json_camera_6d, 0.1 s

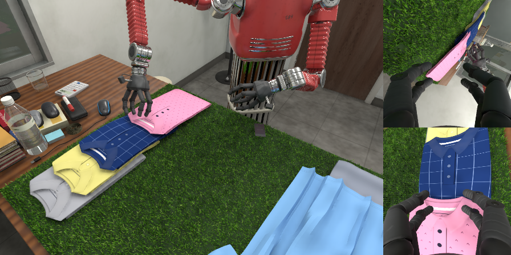R -226 -63 967, -9 99 11, -79 -14 60, 65, tips 18 -42 147, 18 39 147, -18 38 147, -18 -38 147. L 183 -113 992, -88 31 35, -45 -36 -81, 60, tips 18 38 147, 18 -38 147, -18 -38 147, -18 38 147. Camera 692, 0 -74 -67
{"right": {"position": [-0.226, -0.063, 0.967], "rotation": [-0.613, 0.036, -0.789, -0.785, -0.139, 0.604], "gripper": 0.065, "thumb": [0.018, -0.042, 0.147], "index": [0.018, 0.039, 0.147], "middle": [-0.018, 0.038, 0.147], "ring": [-0.018, -0.038, 0.147]}, "left": {"position": [0.183, -0.113, 0.992], "rotation": [0.123, 0.879, -0.460, -0.453, -0.363, -0.814], "gripper": 0.060, "thumb": [0.018, 0.038, 0.147], "index": [0.018, -0.038, 0.147], "middle": [-0.018, -0.038, 0.147], "ring": [-0.018, 0.038, 0.147]}}

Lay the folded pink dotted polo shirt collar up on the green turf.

{"right": {"position": [-0.224, -0.070, 0.976], "rotation": [-0.628, 0.060, -0.776, -0.777, -0.116, 0.619], "gripper": 0.059, "thumb": [0.018, -0.038, 0.147], "index": [0.018, 0.036, 0.147], "middle": [-0.018, 0.036, 0.147], "ring": [-0.018, -0.036, 0.147]}, "left": {"position": [0.183, -0.113, 0.992], "rotation": [0.123, 0.879, -0.460, -0.453, -0.363, -0.814], "gripper": 0.061, "thumb": [0.018, 0.038, 0.147], "index": [0.018, -0.038, 0.147], "middle": [-0.018, -0.038, 0.147], "ring": [-0.018, 0.038, 0.147]}}
